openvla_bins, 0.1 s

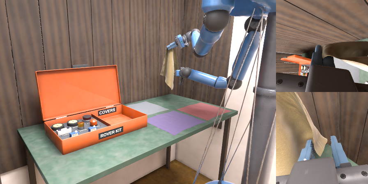R 341 -156 1686, -6 -7 100, 100 -1 6, 38. L 246 -356 1609, -87 40 29, 49 75 44, 6. Base. Camera 492, 1 -97 -24

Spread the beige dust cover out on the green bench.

128 128 128 128 128 128 1 128 128 128 128 128 128 0 128 128 128
